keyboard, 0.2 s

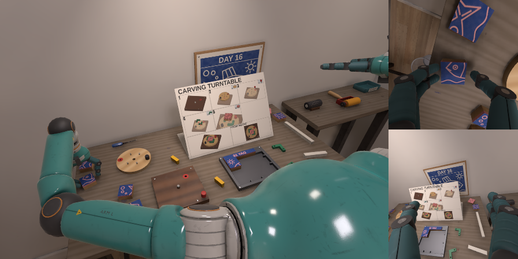R 440 254 644, -47 31 83, 88 17 44, 126, tips 0 -75 146, 12 74 147, -12 74 147. L -434 621 551, 0 100 1, 79 0 61, 59, tips 0 42 146, 12 -34 147, -12 -35 147. Base. Camera 1471, -2 59 80, 100 4 0

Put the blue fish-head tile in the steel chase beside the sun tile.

L> f4 x12 thumb 0 -5 0 index 0 2 0
